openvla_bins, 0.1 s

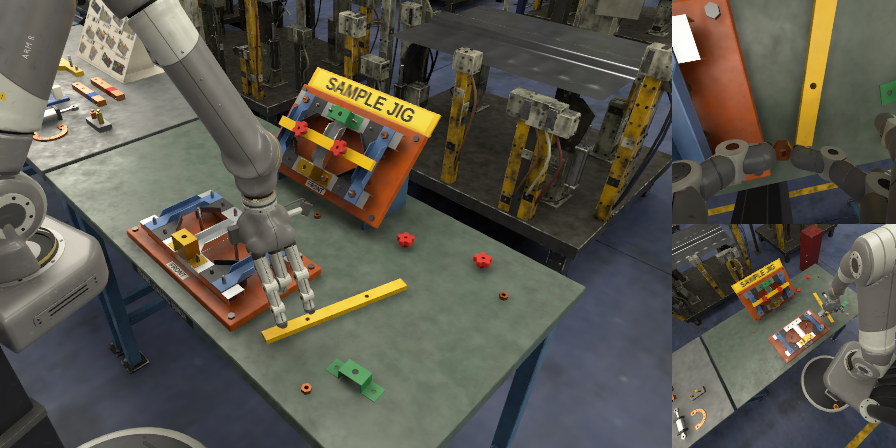R -125 115 1034, 5 84 54, 52 44 -73, 12, tips 0 -20 158, 30 95 176, 0 15 161, -30 103 173. Base. Camera 812, 1 -80 -60

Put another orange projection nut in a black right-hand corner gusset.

110 123 133 128 138 136 0 128 128 128 128 128 128 128 128 128 128 128 128 128 128 128
